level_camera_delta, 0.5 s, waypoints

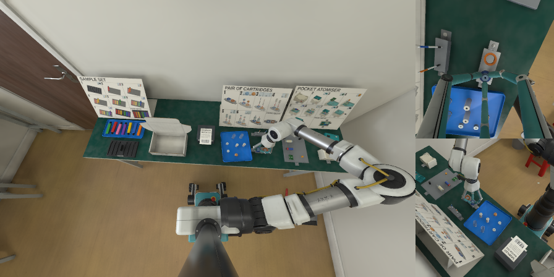R 346 908 274, 0 100 0, -32 0 -95, 19, tips 0 -15 199, 14 8 199, -15 9 199. Base. Camera 941, -1 93 36, 100 1 0

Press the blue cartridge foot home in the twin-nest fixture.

R500490498500500500510t500494500i504502501m496502500 B500501500
